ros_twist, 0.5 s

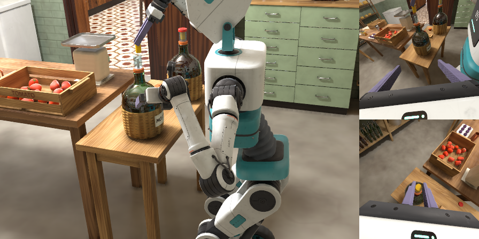R 486 -192 1161, 53 22 -82, 37 -93 -1, 24. L 297 215 1060, 43 -71 -55, -88 -45 -11, 128. Base. Camera -104 1563 1693, 21 -87 -45, -98 -21 -5

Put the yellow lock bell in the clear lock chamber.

right_twist: {linear: {x: 0.011, y: 0.003, z: -0.051}, angular: {x: -0.01, y: 0.00, z: 0.01}}
right_gripper: {position: 0.015}
left_twist: {linear: {x: 0.000, y: 0.000, z: 0.000}, angular: {x: 0.00, y: 0.00, z: 0.00}}
left_gripper: {position: 0.128}
cmd_vel: {linear: {x: 0.000, y: 0.000}, angular: {z: 0.000}}
